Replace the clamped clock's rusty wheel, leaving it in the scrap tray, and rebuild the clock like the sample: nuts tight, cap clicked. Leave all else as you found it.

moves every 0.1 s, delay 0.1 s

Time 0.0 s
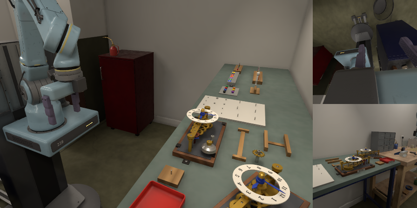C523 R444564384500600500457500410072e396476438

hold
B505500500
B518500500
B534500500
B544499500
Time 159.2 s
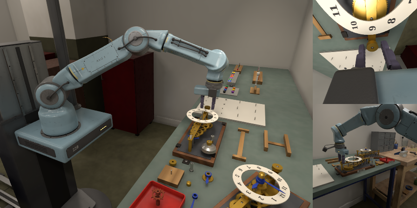C523 R562595451500600500403500525034e483525462

R500500508500443500500
R497500507499443501500
R496500507499442501500
R494500506500442500500
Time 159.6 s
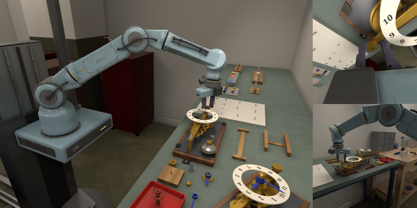C523 R562595455500600500418500442034e483523458

R493500504500443500500
R493500502500443501500
R492501501499442501500
R492501500500442500500
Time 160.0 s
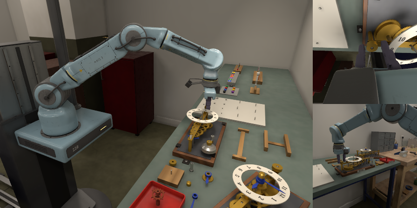C523 R559595456500600500492500400034e481520453

R492499498500443500500
R493500496500444501500
R494500495500444501500
R495500494500445500500
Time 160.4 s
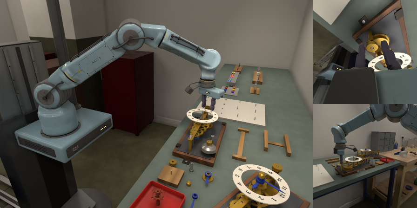C523 R556595455500600500570500428034e479517446

R496500493500445500500
R498500493500446500500
R500501493500448500500
R501501493500448501500
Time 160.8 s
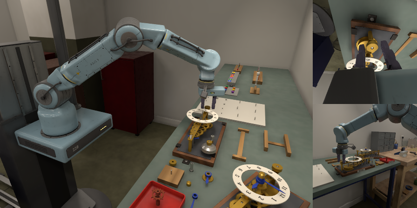C523 R554595452500600500600500502034e479516439

R502500493500449501500
R504500495500461500500
R504500499500482500500
R503500503500496500466
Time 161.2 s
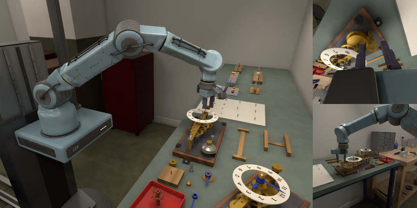C523 R555595450500600500579500561034e479518434

hold
hold
hold
hold
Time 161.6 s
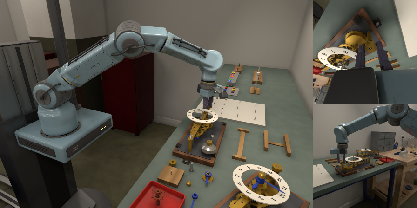C523 R556595450500600500579500562024e480519434

R500500500
R500500501500512500500
R499500503500533500500
R499500505500547499500
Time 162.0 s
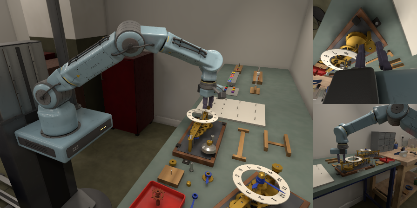C523 R556595451500600500586500550023e480519435

R499500505500551499500
R500500505500553499500
R502500505500554499500
R503500505500555499500
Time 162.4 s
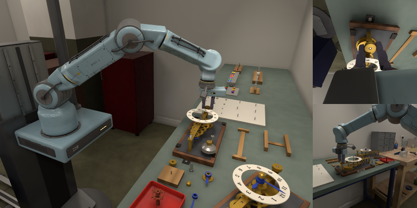C523 R555595453500600500597500476023e479517440

R504500504500556499500
R505500504499556499500
R505499503499555499500
R506499502500555499500
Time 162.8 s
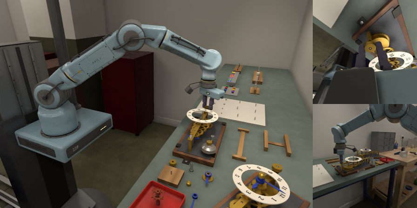C523 R557595455500600500548500412023e480517447

R506499500500556499500
R506499499500557499500
R506499498500558500500
R506499497500558500500
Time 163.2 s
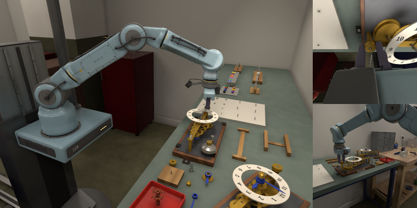C523 R559595455500600500466500406023e481519453

R505499496500559499500
R504499495500557499500
R503499494500557499500
R502499494500557499500
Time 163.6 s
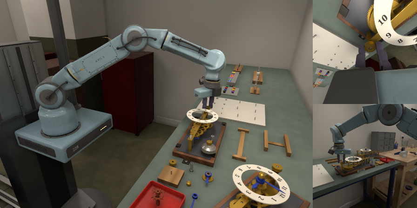C523 R561595453500600500406500465023e482522458

R500499494500558499500
R499498494500558499500
R498498494500559499500
R497498495500557499500
